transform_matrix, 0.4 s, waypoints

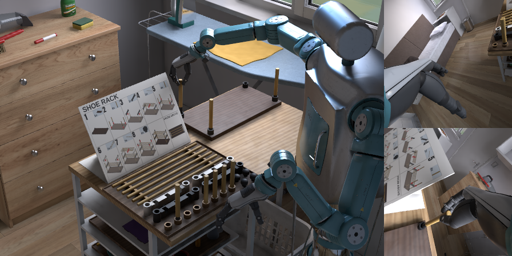R 459 -652 194, 2 -3 -100, 96 -27 3, 7, tips 16 36 124, 24 56 126, 6 59 125. L 444 311 234, 0 0 -100, -100 0 0, 96, tips 15 12 123, 21 -106 124, 4 -106 125. Base. Camera 811 1601 1362, -15 -84 -52, -98 17 0
right matrix: 0.272 0.962 0.018 0.459 0.962 -0.271 -0.030 -0.652 -0.024 0.025 -0.999 0.194; gripper: 0.007; thumb: 0.016 0.036 0.124; index: 0.024 0.056 0.126; middle: 0.006 0.059 0.125
left matrix: 0.000 -1.000 0.000 0.444 -1.000 0.000 0.000 0.311 0.000 0.000 -1.000 0.234; gripper: 0.096; thumb: 0.015 0.012 0.123; index: 0.021 -0.106 0.124; middle: 0.004 -0.106 0.125
base: 0.000 0.000 0.000

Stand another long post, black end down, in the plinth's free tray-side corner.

right matrix: 0.272 0.962 0.018 0.459 0.962 -0.271 -0.030 -0.652 -0.024 0.025 -0.999 0.193; gripper: 0.000; thumb: 0.016 0.046 0.121; index: 0.023 0.051 0.124; middle: 0.006 0.054 0.122
left matrix: 0.000 -1.000 0.000 0.443 -1.000 0.000 0.000 0.311 0.000 0.000 -1.000 0.234
